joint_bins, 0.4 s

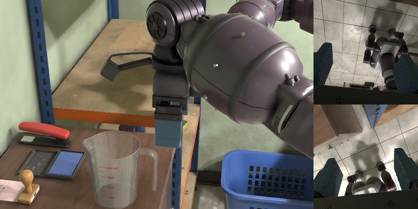R joints 75 68 -61 122 -112 88 -95, 570 -220 1090, 37 -9 -93, -25 -97 0, 81. L joints 97 80 -66 93 -73 105 -142, 591 351 1288, 0 0 -100, 0 -100 0, 94. Torso joints 248. Camera 504 1034 1691, 15 -87 -47, -99 -17 0

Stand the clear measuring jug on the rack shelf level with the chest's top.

146 80 120 114 122 143 144 219 128 128 128 128 128 128 128 255 128
